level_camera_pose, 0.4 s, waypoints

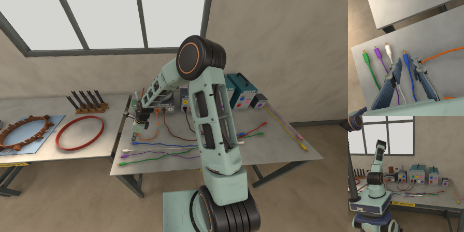R -253 624 415, -41 91 -1, 0 1 100, 25. Base. Head -4 46. Camera 1481, 0 72 70, 100 0 0
R437656354459591499500501600025 B500500500 E500500

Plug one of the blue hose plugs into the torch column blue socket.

R436669353458591499498501600025 E501500
